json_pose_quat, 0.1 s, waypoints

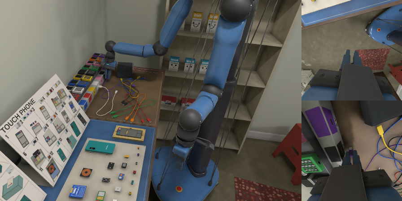R 494 -415 42, 11 -5 -99, -91 41 -12, 11. L 324 468 112, 0 0 -100, -72 -70 0, 13. Base. Camera 649 984 792, -27 -79 -55, -96 28 8
{"right": {"position": [0.494, -0.415, 0.042], "rotation": [0.034, -0.543, 0.838, -0.051], "gripper": 0.011}, "left": {"position": [0.324, 0.468, 0.112], "rotation": [0.001, 0.921, -0.389, 0.000], "gripper": 0.013}, "base": [0.000, 0.000, 0.000]}

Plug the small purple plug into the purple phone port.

{"right": {"position": [0.453, -0.449, 0.096], "rotation": [0.006, -0.618, 0.786, -0.009], "gripper": 0.000}}
